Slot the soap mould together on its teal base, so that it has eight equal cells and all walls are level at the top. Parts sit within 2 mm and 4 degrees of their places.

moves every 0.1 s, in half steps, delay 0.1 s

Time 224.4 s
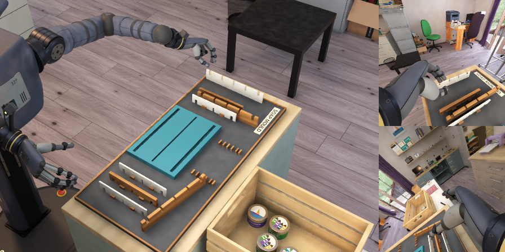C544 R417737455588541523523506403096t515488623i521606624m504606625r487607622l472604602e319747414 L518775613550582472434515426014t516467623i523438624m506438624r490460565l479461558e415756658

L535514509500494504500m500497501r500500501l500500501e527504479
L538514508500494504500t499506502
L554528507500492509500
L576542508501490513500
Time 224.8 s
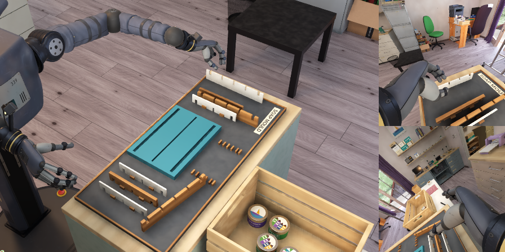C544 R417737455588541523523506403096t515488623i521606624m504606625r487607622l472604602e319747414 L526778615547584474437512424022t515472624i524434625m506435625r490460566l479461559e421755654

L583554505502490514500
L579560505503490512500
L555558505502492510500
L525548503
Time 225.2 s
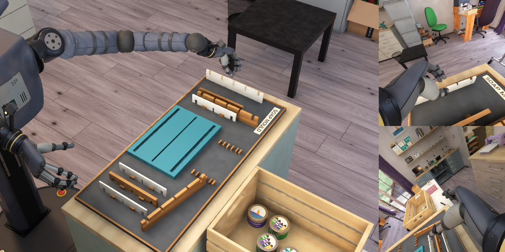C544 R417737455588541523523506403096t515488623i521606624m504606625r487607622l472604602e319747414 L543790617540589478441507420023t515472624i524434625m506435625r490460566l479461560e434766635

L507532503
L500514504
hold
hold
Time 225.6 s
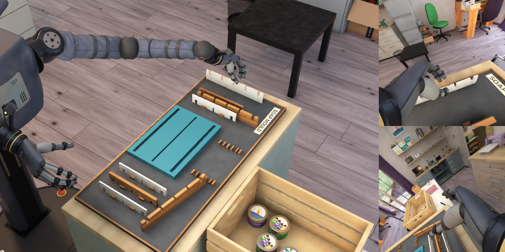C544 R417737455588541523523505403096t515488623i521606624m504606625r487607622l472604602e319747414 L546797617538590479442506419023t515472625i524434625m506434625r490460566l479461560e436768630

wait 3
L499498502
hold
hold
L500502500
L500520500
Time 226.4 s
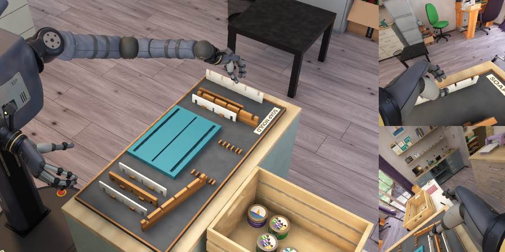C544 R417737455588541523523506403096t515488623i521606624m504606625r487607622l472604602e319747414 L546797617539590479442506418023t515472625i524434625m506434625r490460566l479461560e436768630

L501538498
L501542498500498500500
L500538500t500495500i500503500m500504500
L499524497t500494500i500504500
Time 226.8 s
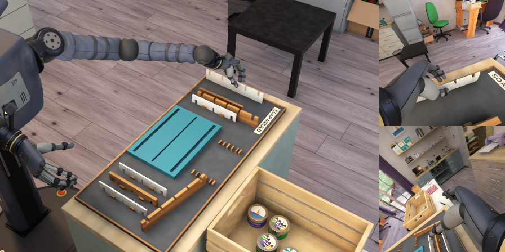C544 R417737455588541523523506403096t515488623i521606624m504606625r487607622l472604602e319747414 L546803617539590479443506418023t515472625i524434625m506434625r490460566l479461560e436771629

L498510499t500494500m500505500
Lt500495500i500504500m500505500
Lt500495500i500504500m500505500
Lt500495500i500504500m500505500
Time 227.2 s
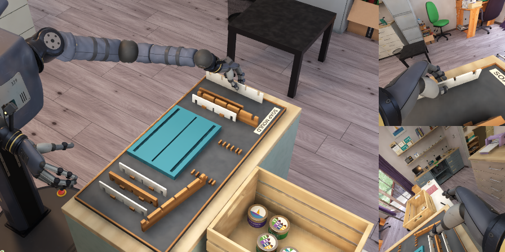C544 R417737455588541523523506403096t515488623i521606624m504606625r487607622l472604602e319747414 L546806617539590480443506418011t515465625i524438625m506440625r490460566l479461560e435772629

Lt500500499i500504500m500505500
Lt500501499i500504500m500505500
Li500504500m500505500
Li500505500m500499500
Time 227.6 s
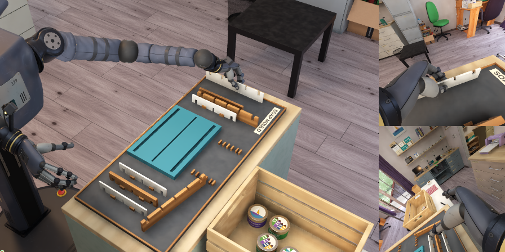C544 R417737455588541523523506403096t515488623i521606624m504606625r487607622l472604602e319747414 L546806617539590480443506418005t515464624i524443625m506445626r490460566l479461560e435772629

Li500505500
Lt500497500i499500500m500503499
Lt501491497i498502498m500507497r500500498l500500498
Lt502485495i498505497m499510496r500500497l501500497
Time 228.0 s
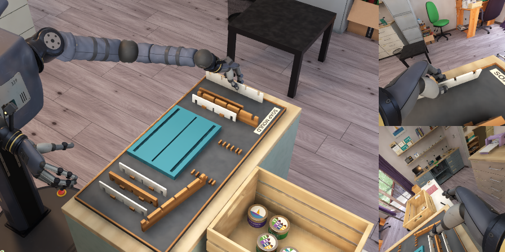C544 R417737455588541523523506403096t515488623i521606624m504606625r487607622l472604602e319747414 L546806617539590480443506418004t515465624i524447626m506445626r490460566l479461560e435772629

Lt502484494i498507497
L500500500m499508496r500500497l501499497
L501500498r500500497
Ll500500498
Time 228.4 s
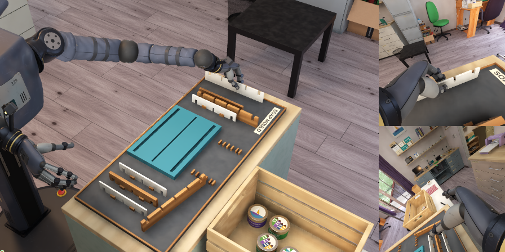C544 R417737455588541523523506403096t515488623i521606624m504606625r487607622l472604602e319747414 L546806617539590480443506418000t515463624i523447625m506448625r490460563l479461556e435772629

Lt501486495m499508496r500500497l500500498
hold
Lr500499497l500499498
L500490500
L500468500
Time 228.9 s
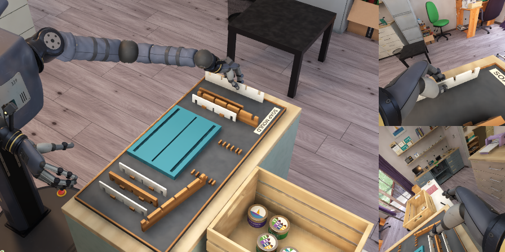C544 R417737455588541523523506403096t515488623i521606624m504606625r487607622l472604602e319747414 L546806617539590480443506418000t515463624i523447625m506448625r490460559l479460553e435772629

L494442495500504500500r500499498l500499498
L483424484500512500500
L466428463500524500500e487476538
L449448442500536500500t500486495r499498499e474478552
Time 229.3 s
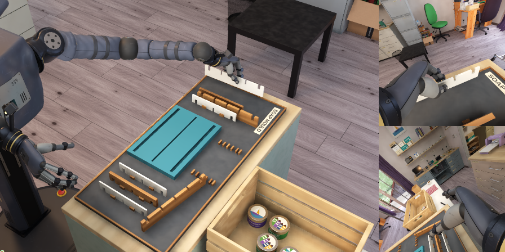C544 R417737455588541523523506403096t515488623i521606624m504606625r487607622l472604602e319747414 L545796615538590478440506420000t515463624i523447625m506448625r490459556l478459551e435769631

L435472429500544500500
L432488423499548502500
L431500420499550502500
L432506421499550502500
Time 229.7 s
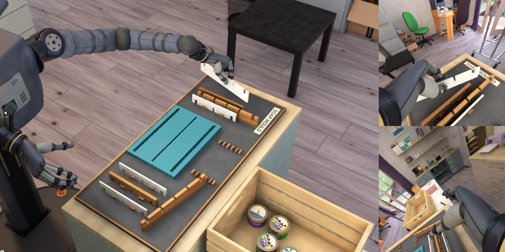C544 R417737455588541523523506403096t515488623i521606624m504606625r487607622l472604602e319747414 L532788600530590468419506442000t515463624i523447625m506448625r490457556l478458551e429765642

L431508420499550502500
L431506419498550499500i500506498
L433508419498550499500e487484518
L432508421499550502500
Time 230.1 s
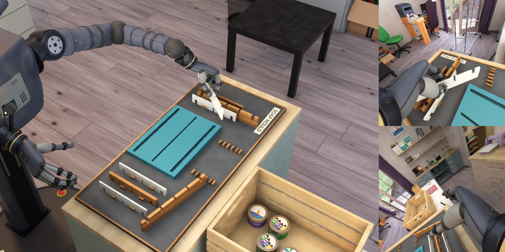C544 R417737455588541523523506403096t515488623i521606624m504606625r487607622l472604602e319747414 L516789583516590460403506475000t515463624i523447625m506448625r489457556l478458551e424762649

L432508421499550502500
L431508419499550502500
L432508417498550499500
L433508419498548499500
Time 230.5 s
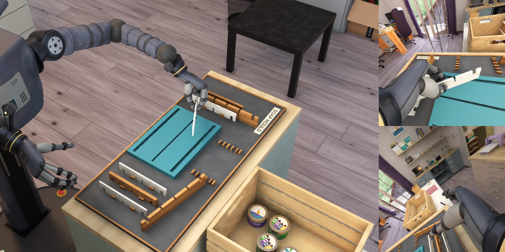C544 R417737455588541523523506403096t515488623i521606624m504606625r487607622l472604602e319747414 L501791565500590457401505512000t515463624i524448625m506448625r489457556l478458551e424762649

L435512420499546502500
L438516424499546502500
L450522440500538500500
L470526465500522500500
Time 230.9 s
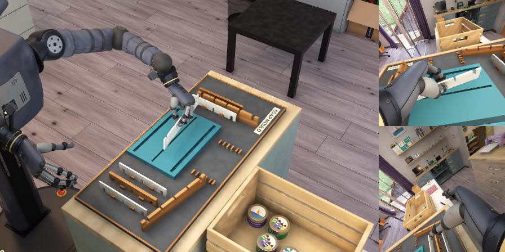C544 R417737455588541523523506403096t515488623i521606624m504606625r487607622l472604602e319747414 L486794548484590459412505546000t515463624i524448625m506448625r489457556l478458551e426768644

L486520483498510499500
L494510495
hold
hold
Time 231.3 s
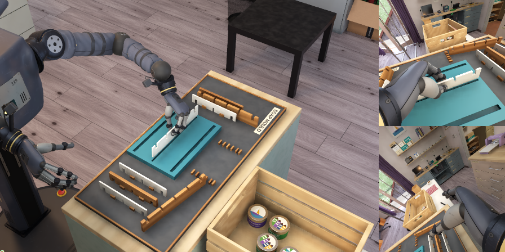C544 R417737455588541523523506403096t515488623i521606624m504606625r487607622l472604602e319747414 L481798543480590461417506556000t515463624i524448625m506448625r489457556l478458551e427771641

hold
L497506497502500496500
L494514495501500492500
L494518495
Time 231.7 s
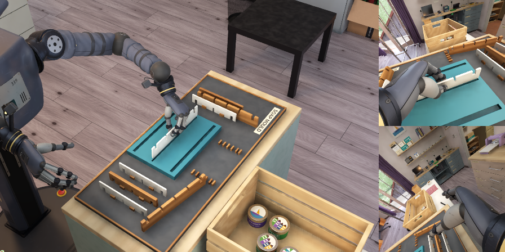C544 R417737455588541523523506403096t515488623i521606624m504606625r487607622l472604602e319747414 L481799542482591461417508556000t515463624i524448625m506448625r489457556l478458551e426771641

L498518499499500497500t500486495i498504498m499509495
L500512500
hold
hold
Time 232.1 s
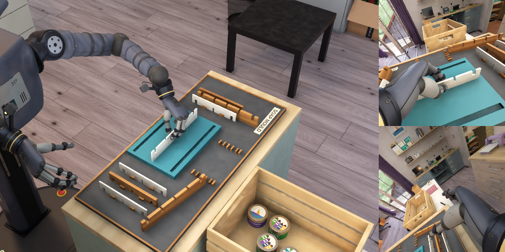C544 R417737455588541523523506403096t515488623i521606624m504606625r487607622l472604602e319747414 L480802542484591461418510556000t515463624i523447625m506448625r489457556l478458551e425773642

L501500498
L502502496
L502504496
L498506499
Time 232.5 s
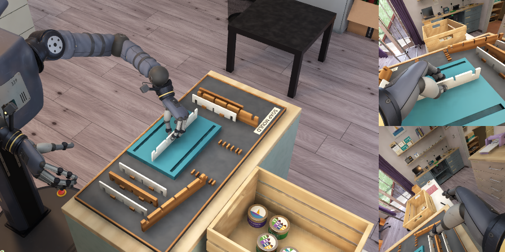C544 R417737455588541523523506403096t515488623i521606624m504606625r487607622l472604602e319747414 L481802542484591461418510556000t514463623i523447625m506448625r489457556l478458551e425773641

L495506502
L494508504
L498510504
L501514503
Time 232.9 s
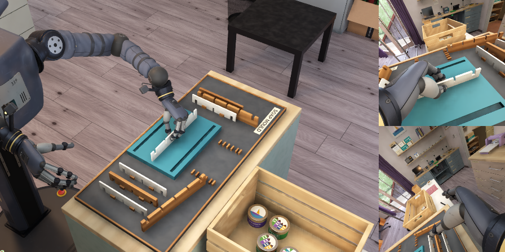C544 R417737455588541523523506403096t515488623i521606624m504606625r487607622l472604602e319747414 L480804542484591461418510556000t514463623i523447625m506448625r489457556l478458551e425773642

hold
hold
hold
L500506500t499490497i500504499m500507497
L500502500t500497499i500501500m500502499
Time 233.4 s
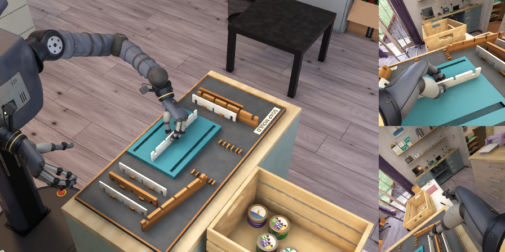C544 R417737455589541523523506403096t515488623i521606624m504606625r487607622l472604602e319747414 L480804542484591460418510556000t514462623i523447625m506448625r489457556l478458551e425773642

L500502500t500501500i500499500m500499500
Lt500502500i500498500m500498500
Lt500503500i500497500m500497500
hold
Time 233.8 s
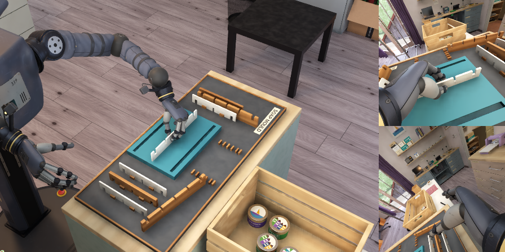C544 R417737455588541523523506403096t515488623i521606624m504606625r487607622l472604602e319747414 L480804542484591461418510556004t514465624i523445625m506446625r489457556l478458551e425773642

L500496500t500503500i500497500m500497500
L500478500t500505500i500492500m500491500r500502504l500501504
L500458496501500498500r500501504l500501503
L501450478507502494500r500502507l501502506
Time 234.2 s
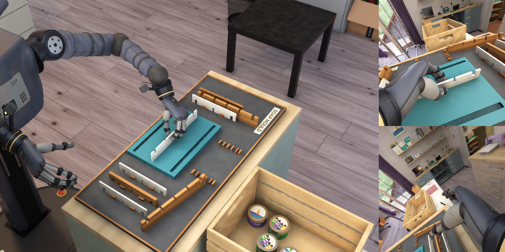C544 R417737455588541523523506403096t515488623i521606624m504606625r487607622l472604602e319747414 L480801542484591461417510556014t514469624i523440625m506440625r490458558l478459552e425773642

L503454453516504490500r500500504l501500503
L507468422524506480500t501501501r500500504l500500503
L508482399531506475500i500499501r500500502l500500502
L509492388535506472500i500499500r500500502
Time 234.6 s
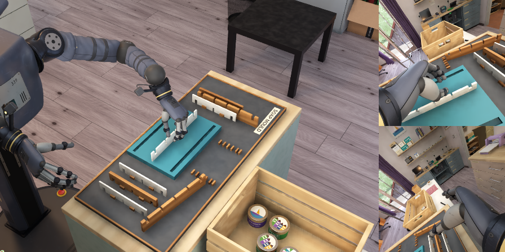C544 R417737455588541523523505403096t515488623i521606624m504606625r487607622l472604602e319747414 L482793530493596474421511560021t515471624i523436625m506436625r490459563l478460557e433774631

L507496387535508470500
L504500388535508470500r500500501l501500501
L506502389535506470500r500501501
L507506387535506472500
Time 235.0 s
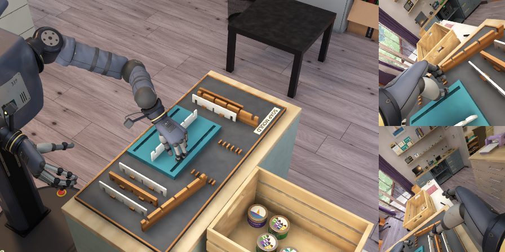C544 R417737455588541523523506403096t515488623i521606624m504606625r487607622l472604602e319747414 L484793507514599501426510567021t515472625i523435625m506436625r490459565l478460558e443775601

L507508387535508472500r500501501l500501501
L506510393533508471500
L505514406529508474500
L504518434522506481500
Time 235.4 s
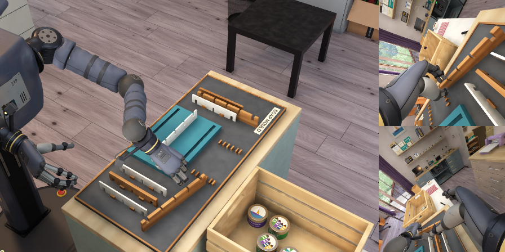C544 R417737455588541523522506403096t515488623i521606624m504606625r487607622l472604602e319747414 L487794484535590525432507573021t515472625i523435625m506436625r490460566l478461560e444770571

L503520464511502490500
L504516486
hold
hold
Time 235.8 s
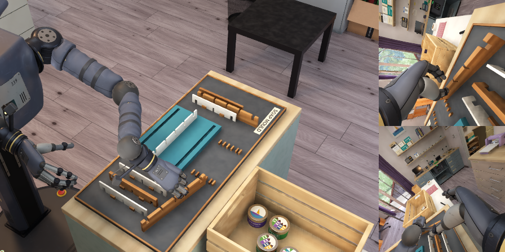C544 R417737455588541523523506403096t515488623i521606624m504606625r487607622l472604602e319747414 L487797476541586531433505574021t515472625i523435625m506436625r490460566l478461560e440767559

hold
L500520500e500502504
L500538500501502498500
L500542500
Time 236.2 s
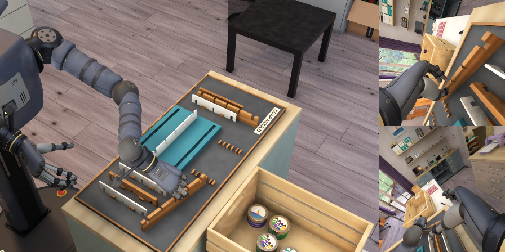C544 R417737455588541523523506403096t515488623i521606624m504606625r487607622l472604602e319747414 L487800476541586531433506574021t515472625i523435625m506436625r490460566l478461560e441767559

L502534501500500500500t500495500i500503501m501504500
L500522500t500494500m501505500
Lt500494500i500505500m500505500
L500502500t500494500i500507500m500505500
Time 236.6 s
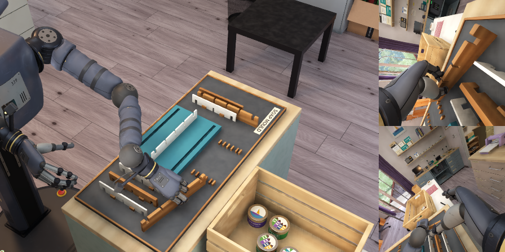C544 R417737455588541523523506403096t515488623i521606624m504606625r487607622l472604602e319747414 L488806476542585531434506575014t515467625i523438626m507439625r490460566l478461560e439770559

L500500500t500495500i500507500m500505500
Li500506500m500505500
Lt500496499i500503499m500502499
Lt501489496i499505498m499504498r500500498l501499499
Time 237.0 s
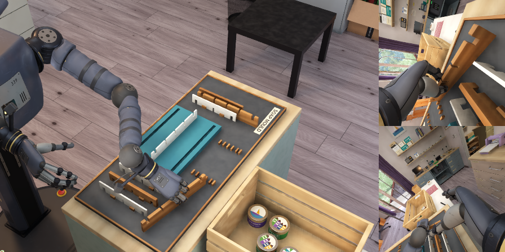C544 R417737455588541523523506403096t515488623i521606624m504606625r487607622l472604602e319747414 L488806476542585531434506575007t515465626i524443626m507443626r490460566l478461560e439771559

Lt502482493i498507497m499506496r500500497l501499497
Lt502480493i498509497m499508496
Lt502481493i498510496m500509496r500500497l501500497
Lr500500497l501500498
Ll500500498
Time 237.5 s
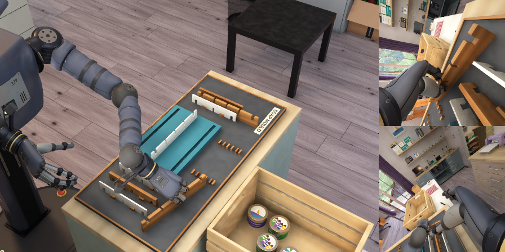C544 R417737455588541523523506403096t515488623i521606624m504606625r487607622l472604602e319747414 L488806476542585531434506575005t515463625i524443626m507443625r490460562l479460556e439771559

L500496500m499509496r500500497l500500498
L500478500
L500456504r500499497l500499498
L504442520500498500500
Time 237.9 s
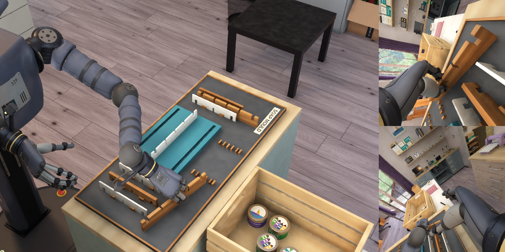C544 R417737455588541523523506403096t515488623i521606624m504606625r487607622l472604602e319747414 L488803476542585531434506575005t515463625i524444626m507443625r490460559l479460554e439770559

L510438537500496500500
L517450565500494500500r500499498l500499498
L523472589500492500500e526496573
L525488601499490502500e523500585
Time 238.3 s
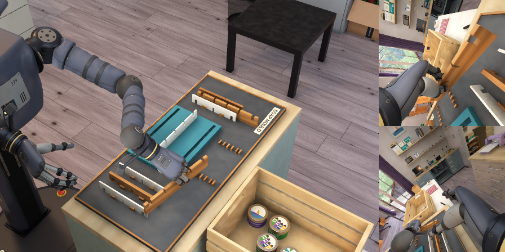C544 R417737454588541523523506403096t515488623i521606624m504606625r487607622l472604602e319747414 L490792487541585532431506572005t515463625i524444626m507443625r490459557l478459552e443767566

L526496604499490502500r500498499
L526502604502490501500
L527504602502490501500
L525506601500492500500
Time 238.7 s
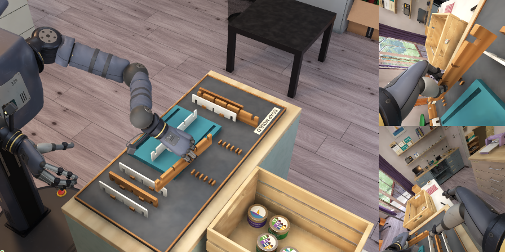C544 R417737455588541523523506403096t515488623i521606624m504606625r487607622l472604602e319747414 L496792510538585535426506567005t515463625i524444626m507443625r490457556l478458551e447768585

L525508601500492500500
L525512597500490500500e494494583
L524516588500490500500
L516522562502494501500
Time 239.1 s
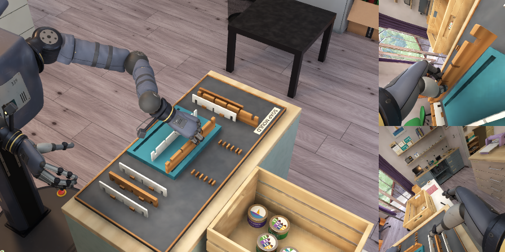C544 R417737455588541523523506403096t515488623i521606624m504606625r487607622l472604602e319747414 L501794531536586537422506562005t515463625i524444626m507443625r490457556l478458551e446768604

L507524534
L501516512
L501504503500498500500
hold
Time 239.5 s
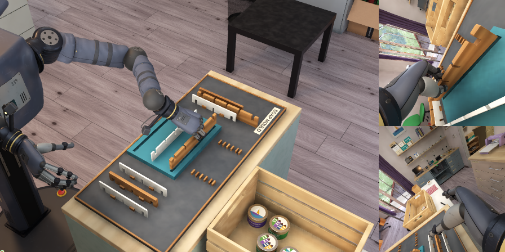C544 R417737455588541523523506403096t515488623i521606624m504606625r487607622l472604602e319747414 L503798538535585538421505561005t515463625i524444626m507443625r490457556l478458551e444768611

hold
L498508499497500501500
L498516499496500500500
L497520501
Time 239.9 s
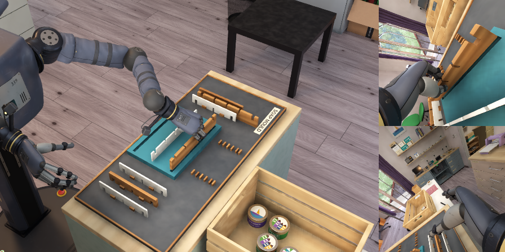C544 R417737455588541523523506403096t515488623i521606624m504606625r487607622l472604602e319747414 L503799538535586538420506560005t515463625i524444626m507443625r490457556l478458551e444769611

L498518499
L500510500
hold
hold
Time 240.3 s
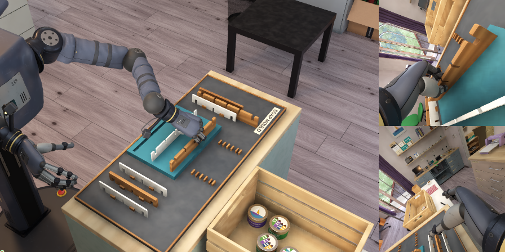C544 R417737455588541523523506403096t515488623i521606624m504606625r487607622l472604602e319747414 L503802538535586537420507560005t515463625i524444626m507443625r490457556l478458551e443770612

L499502502
L498502505
L498504504
L499506502
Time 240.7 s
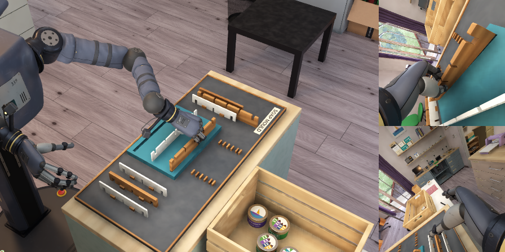C544 R417737455588541523523506403096t515488623i521606624m504606625r487607622l472604602e319747414 L502802539535586537420507560005t515463625i524443626m507443625r490457556l478458551e443770612

L503508499
L505510498
L501512498
L496514498
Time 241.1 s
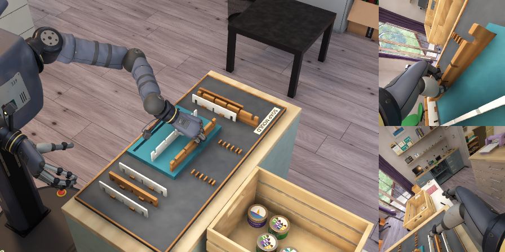C544 R417737455589541523523506403096t515488623i521606624m504606625r487607622l472604602e319747414 L503804538535586537420507560005t515463625i524444626m507443625r490457556l478458551e443771612

hold
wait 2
L499506502t502491497i499505498m499505498
L500502500t501500500i500500501m500501500
L500502500t500502500i500499500m500499500
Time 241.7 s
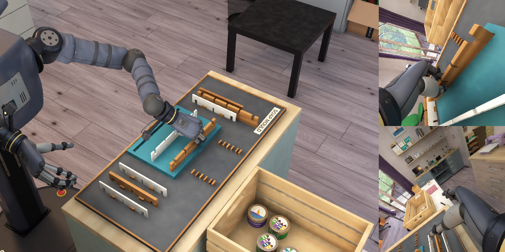C544 R417737455589541523523506403096t515488623i521606624m504606625r487607622l472604602e319747414 L502804538535586537420507560005t514463624i523443626m506443626r490457556l478458551e443771612

Lt500502500i500497500m500497500
Lt500503499i500496499m500496499
Lt500505500i500494500m500495500r500501502l500501501
Lt500504500i500496500r500503503l501503503
